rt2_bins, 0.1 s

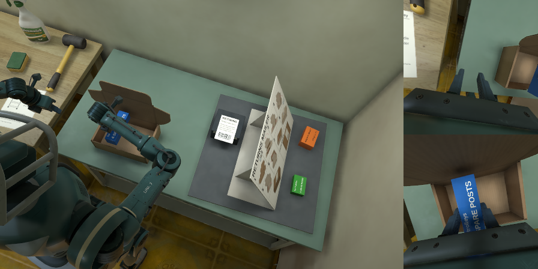R 424 87 138, 25 5 -97, 22 -98 1, 44. L 344 345 157, 25 -11 -96, 19 -97 16, 31. Base. Camera 82 -461 1262, 40 18 -90, 51 -86 5

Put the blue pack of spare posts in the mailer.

0 128 137 122 128 128 128 157 128 128 128 128 128 128 184 128 128 128
